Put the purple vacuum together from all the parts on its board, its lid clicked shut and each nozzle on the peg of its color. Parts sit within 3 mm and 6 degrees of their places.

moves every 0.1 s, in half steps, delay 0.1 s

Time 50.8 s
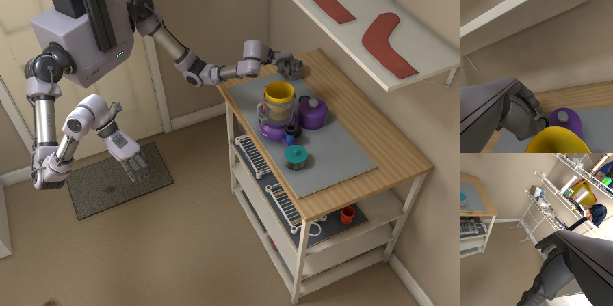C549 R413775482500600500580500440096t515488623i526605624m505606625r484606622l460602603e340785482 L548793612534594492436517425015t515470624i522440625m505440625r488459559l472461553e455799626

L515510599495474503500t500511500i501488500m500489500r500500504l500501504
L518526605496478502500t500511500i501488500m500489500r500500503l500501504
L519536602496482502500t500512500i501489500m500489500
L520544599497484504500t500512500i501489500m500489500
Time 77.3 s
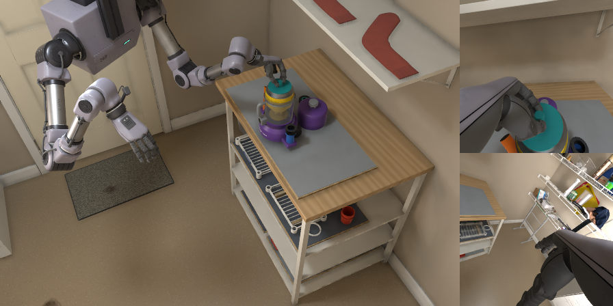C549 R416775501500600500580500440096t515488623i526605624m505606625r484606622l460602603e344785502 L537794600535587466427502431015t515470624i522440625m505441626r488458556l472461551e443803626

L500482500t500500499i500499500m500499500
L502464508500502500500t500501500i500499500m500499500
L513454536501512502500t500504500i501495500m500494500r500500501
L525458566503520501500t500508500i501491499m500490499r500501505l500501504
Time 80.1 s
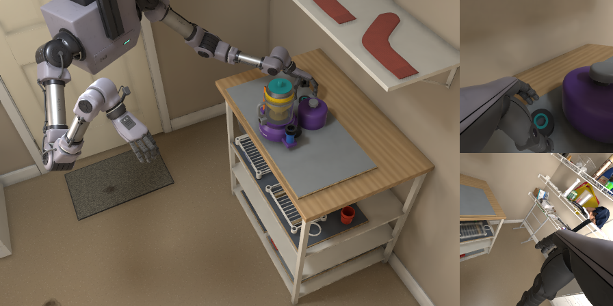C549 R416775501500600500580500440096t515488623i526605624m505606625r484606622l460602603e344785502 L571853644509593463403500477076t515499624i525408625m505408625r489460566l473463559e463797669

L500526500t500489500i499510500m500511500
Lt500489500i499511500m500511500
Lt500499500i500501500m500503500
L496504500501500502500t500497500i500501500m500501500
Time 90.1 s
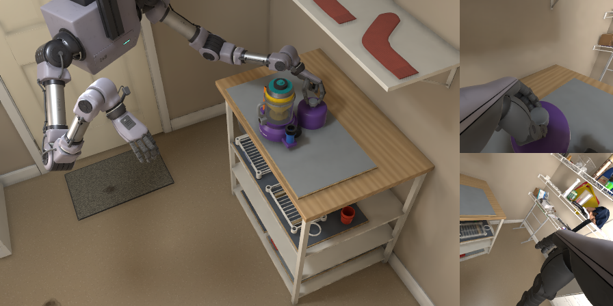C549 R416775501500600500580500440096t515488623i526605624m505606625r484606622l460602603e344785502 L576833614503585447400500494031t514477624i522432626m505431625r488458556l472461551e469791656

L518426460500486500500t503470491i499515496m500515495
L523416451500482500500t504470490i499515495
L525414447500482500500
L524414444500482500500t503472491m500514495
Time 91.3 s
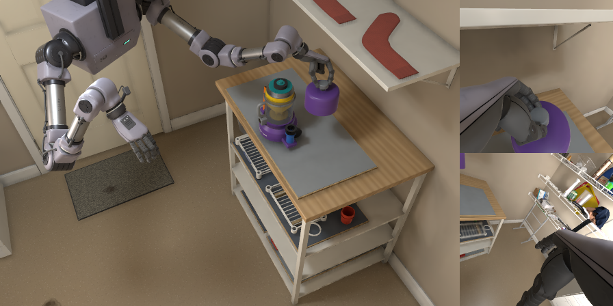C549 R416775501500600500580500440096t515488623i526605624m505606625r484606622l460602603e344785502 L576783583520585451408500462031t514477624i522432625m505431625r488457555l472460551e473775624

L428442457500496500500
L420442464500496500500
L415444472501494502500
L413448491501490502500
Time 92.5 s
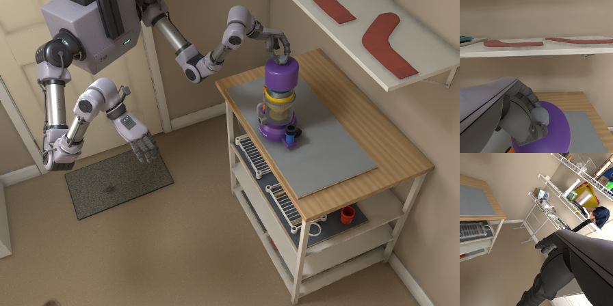C549 R416775501500600500580500440096t515488623i526605624m505606625r484606622l460602603e344785502 L537764598536585460426500433031t515477624i522432625m505431625r488457555l472460551e456787615

L498540510
L501522502
hold
hold
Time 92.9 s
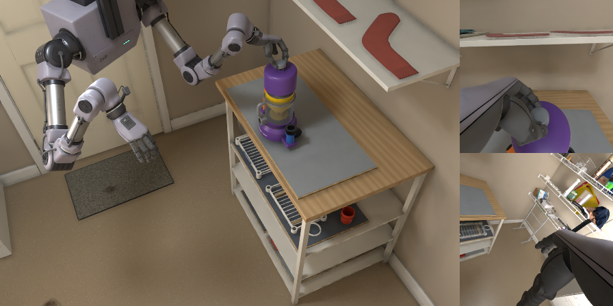C549 R416775501500600500580500440096t515488623i526605624m505606625r484606622l460602603e344785502 L536771600536585461427500432031t515477624i522432625m505431625r488457555l472460551e453794620

L500498500501500502500
hold
hold
L503508501503500501500
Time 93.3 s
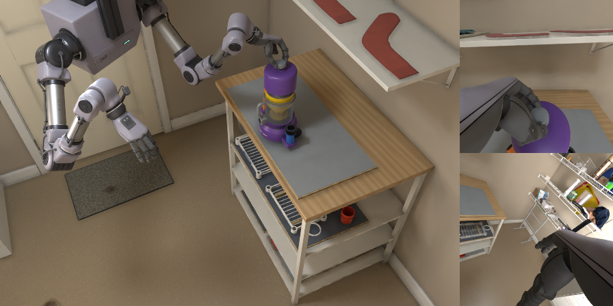C549 R416775501500600500580500440096t515488623i526605624m505606625r484606622l460602603e344785502 L537771600536585461427499431031t515477624i522432625m505431625r488457555l472460551e453793620

L503518501505500502500
L502522499505500502500
L502520499504500503500
L500520500
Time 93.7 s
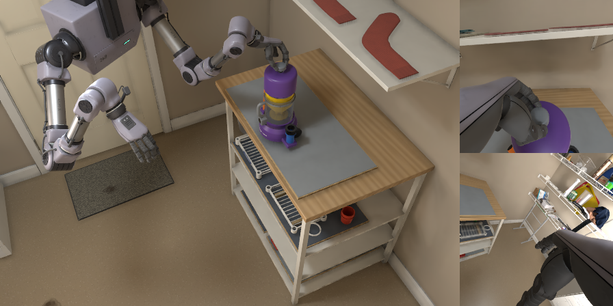C549 R416775501500600500580500440096t515488623i526605624m505606625r484606622l460602603e344785502 L537775600535587464427501432031t515477624i522432625m505431625r488457555l472460551e452794620

L500520500
L500522500
L500524500
L500522500
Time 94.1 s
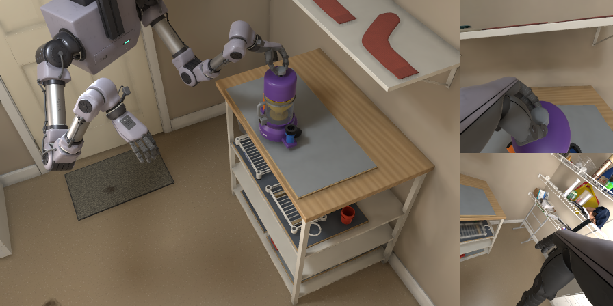C549 R416775501500600500580500440096t515488623i526605624m505606625r484606622l460602603e344785502 L537779600534587464427500431031t515477624i522432625m505431625r488457555l472460551e450796621

L498520501
L500516500
L500514500
L500516500
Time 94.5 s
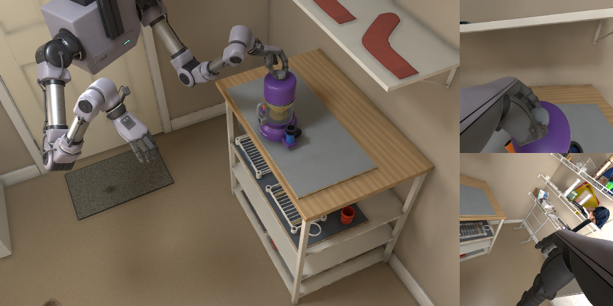C549 R416775501500600500580500440096t515488623i526605624m505606625r484606622l460602603e344785502 L537784600534587464427500431031t515477624i522432625m505431625r488457555l472460551e448799623

L500520500
L500524500
L497532499
L497534499
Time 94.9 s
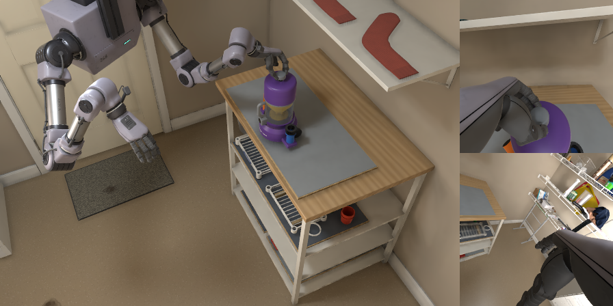C549 R416775501500600500580500440096t515488623i526605624m505606625r484606622l460602603e343785502 L537785600535586464427501431031t516478624i522432625m505432625r488457555l472460551e447800624

L497538499t502469490i499515495m500515494
hold
hold
L496526497
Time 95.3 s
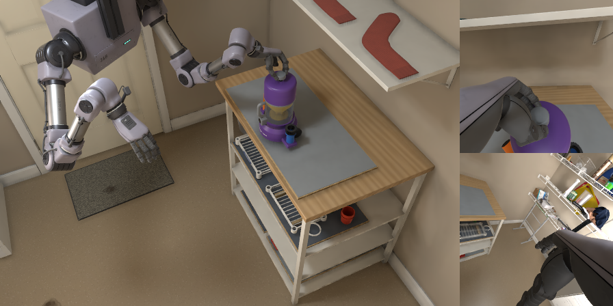C549 R417775501500600500580500440096t515488623i526605624m505606625r484606622l460602603e343785502 L537786600536586463427501432031t516478624i522433625m505433624r488457555l472460551e446801625

L496516497
L496506497
L497496499
L497490499
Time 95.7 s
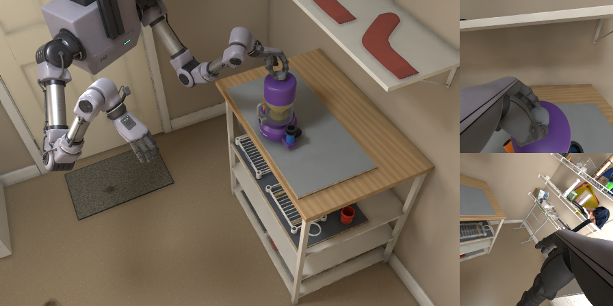C549 R416775501500600500580500440096t515488623i526605624m505606625r484606622l460602603e344785502 L537785600534587464427500432031t515478624i522432625m505432625r488457555l472460551e447800624

L499488498
L502486499
hold
hold
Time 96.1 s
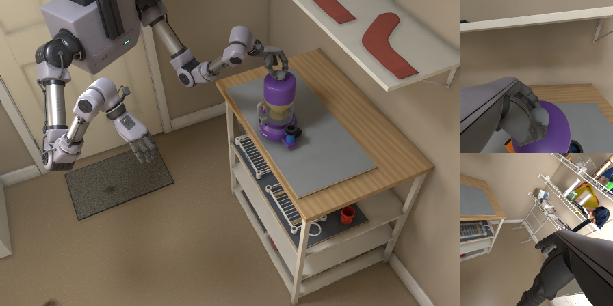C549 R416775501500600500580500440096t515488623i526605624m505606625r484606622l460602603e344785502 L537784600534587464427500432031t514478624i522433625m505432625r488457555l472460551e448799623

L501494502
hold
Lt505468490i499515496m500516494
hold
hold
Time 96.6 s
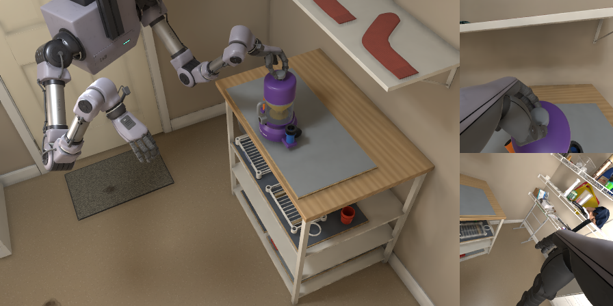C549 R416775501500600500580500440096t515488623i526605624m505606625r484606622l460602603e344785502 L537783600534587464427500431031t514478624i522432625m505432625r488457555l472460551e448799623

L498498501
L497500499t504470490m500516494
L497504499t504471491m500515494
L500508500
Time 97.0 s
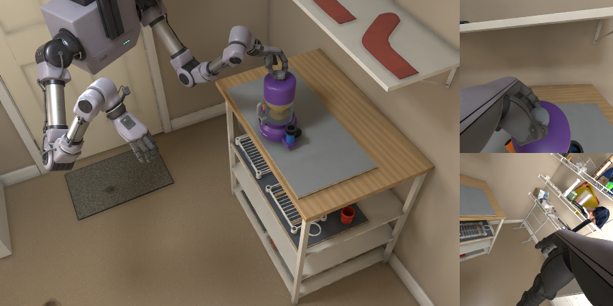C549 R416775501500600500580500440096t515488623i526605624m505606625r484606622l460602603e344785502 L537784600534587464427501431031t515478624i522432625m505432625r488457555l472460551e448799623

hold
L500502500
hold
Lt504472492i499515496
Lt503479494i499511497m500511496
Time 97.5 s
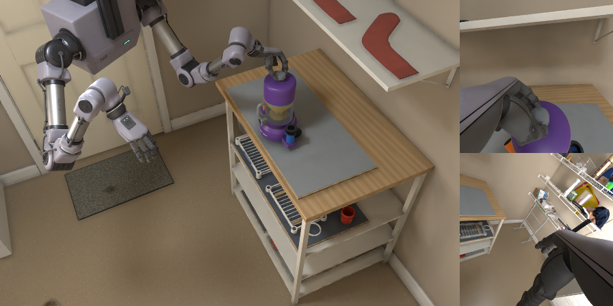C549 R416775501500600500580500440096t515488623i526605624m505606625r484606622l460602603e344785502 L537785600534587464427501431031t516478624i522432625m505432625r488457555l472460551e447799623

Lt501493499i500504499m500504499
L499498498t499500500i500499500m500499500
L499498498500500500500t499500500
L500496500t499500500m500499500
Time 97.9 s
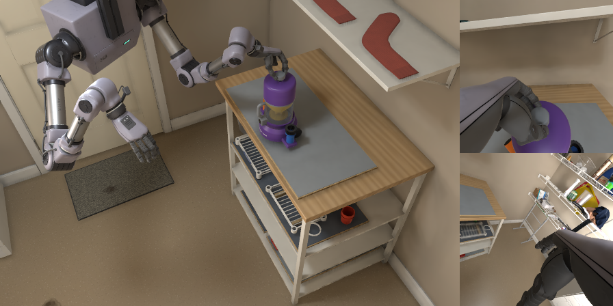C549 R416775501500600500580500440096t515488623i526605624m505606625r484606622l460602603e344785502 L537785600534587464427501431034t516479625i523430625m505430625r488457555l472460551e447799623

L500484500t500501500i500500499
L501466497500504500500t500503500i500498500m500498500
L501458488500514500500t500505500i501493500m500494500r500501503l500501502
L503462479500526500500t500507500i501490501m500490500r500501505l500501504
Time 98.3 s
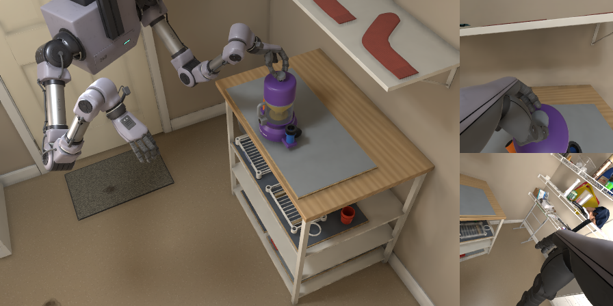C549 R416775501500600500580500440096t515488623i526605624m505606625r484606622l460602603e344785502 L537780599533587464425501433038t515481625i523429625m505428625r488457556l472460551e449798622

L504470467500532500500t500508500i501490500m500489500r500501505l500501505
L508476456500536500500t500510500i501490500m500489500r500501505l500501505
L509482437500536500500t500510500i501490500m500490500r500501505l500501504
L510484421500536500500t500511500i501489500m500490500r500502504l500501503
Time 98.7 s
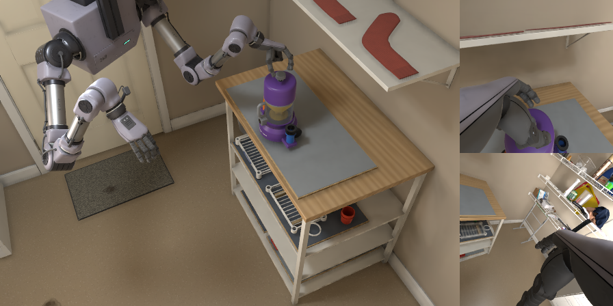C549 R416775501500600500580500440096t515488623i526605624m505606625r484606622l460602603e343785502 L538774591524587457411501454061t515491625i524415626m505414626r488458562l473462557e453794620

L511486410500536500500t500510500i501490500m500491500r500501503
L513488404500536500500
L512494412497532499500r500500501
L510496424497530499500
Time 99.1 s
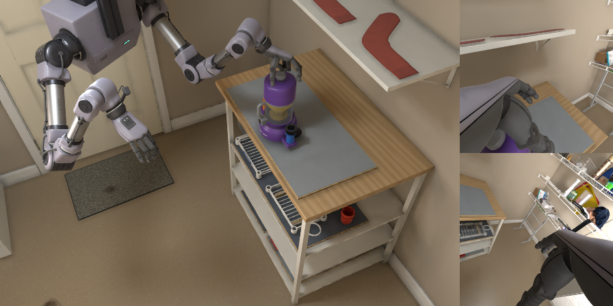C549 R416775501500600500580500440096t515488623i526605624m505606625r484606622l460602603e344785502 L540771571511587453402501479083t515503625i525404626m505404626r489460566l473463559e455786613

L507498445500524500500
L506500466500516500500
L501502484
hold
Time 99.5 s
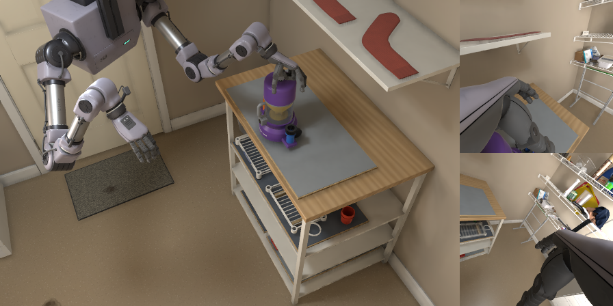C549 R416775501500600500580500440096t515488623i526605624m505606625r484606622l460602603e344785502 L541771560503587451400500494084t515503625i525404626m505404626r489460566l473463559e457781610

hold
hold
hold
hold
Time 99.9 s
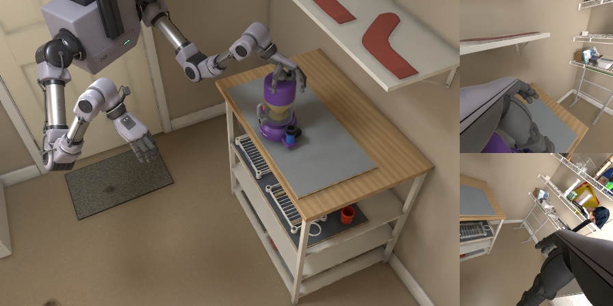C549 R416775501500600500580500440096t515488623i526605624m505606625r484606622l460602603e344785502 L540771560503587451400501494084t515503625i525404626m505404626r489460566l473463559e457781609

hold
hold
hold
hold
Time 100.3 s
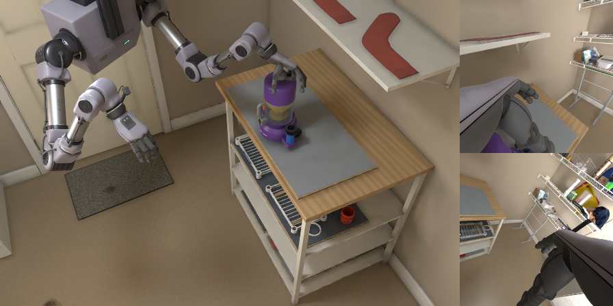C549 R416775501500600500580500440096t515488623i526605624m505606625r484606622l460602603e344785502 L540771560503587451400501494084t515503625i525404626m505404626r489460566l473463559e457781609

done
